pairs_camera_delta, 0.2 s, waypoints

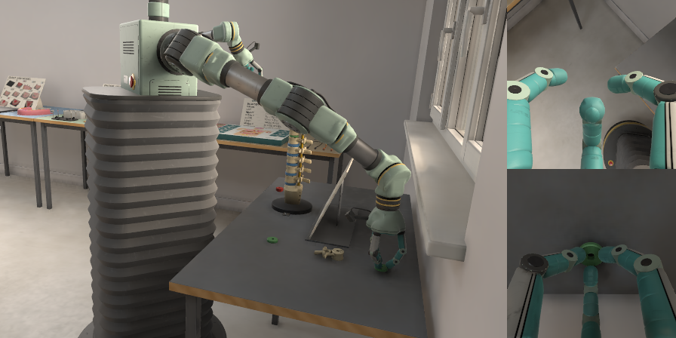R 337 242 1106, -1 97 24, 74 -15 66, 18, tips 0 -16 146, 15 9 146, -15 7 146. L -5 -388 1848, 40 70 59, 84 -1 -55, 43, tips 0 29 138, 34 -20 147, 18 11 95. Base. Camera 523, 5 -97 -25

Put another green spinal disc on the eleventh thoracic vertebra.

R: position x=+1 y=-45 z=+3 rotation rx=+0.2 ry=+0.5 rz=-0.2 grip=-15 thumb thumb_x=+0 thumb_y=+5 thumb_z=-2 index index_x=-6 index_y=-4 index_z=-3 middle middle_x=+8 middle_y=-4 middle_z=-4 | L: position x=+0 y=+0 z=-1 rotation rx=+0.0 ry=+0.0 rz=-0.1 grip=-1 thumb thumb_x=+0 thumb_y=+0 thumb_z=+0 index index_x=+0 index_y=+0 index_z=+0 middle middle_x=+0 middle_y=+0 middle_z=+0 | base forward=+0 left=+0 turn_left=+0.0
